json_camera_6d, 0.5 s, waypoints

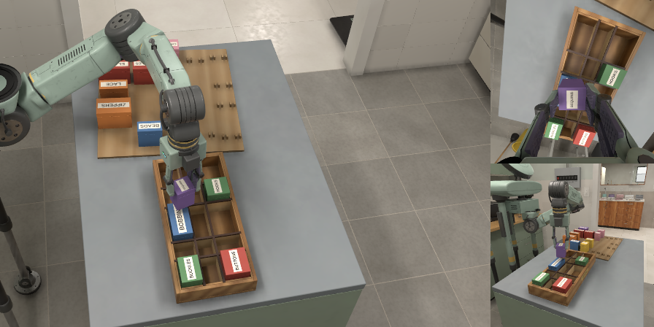R -139 45 1394, -9 64 76, 86 -33 38, 43. Base. Camera 2136, 8 -64 -76
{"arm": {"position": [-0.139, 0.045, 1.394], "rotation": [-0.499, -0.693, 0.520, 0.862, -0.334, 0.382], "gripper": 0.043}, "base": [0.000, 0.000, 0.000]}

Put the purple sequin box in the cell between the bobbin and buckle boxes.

{"arm": {"position": [-0.128, 0.140, 1.351], "rotation": [-0.237, -0.755, 0.612, 0.968, -0.130, 0.214], "gripper": 0.035}, "base": [0.000, 0.000, 0.000]}
